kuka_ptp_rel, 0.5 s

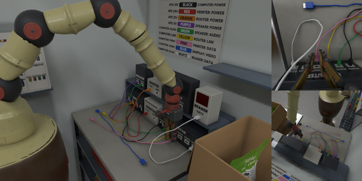R joints 15 38 28 77 3 33 -18, 675 -164 58, 7 1 -100, 0 100 1, 16. Torso joints 392. Base. Camera 85 -756 660, 50 77 -40, 84 -54 0

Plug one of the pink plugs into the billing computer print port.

PTP_REL {A1 -0.18, A2 1.73, A3 -0.86, A4 -2.11, A5 -0.12, A6 1.23, A7 0.32}
GRIP(7.8)
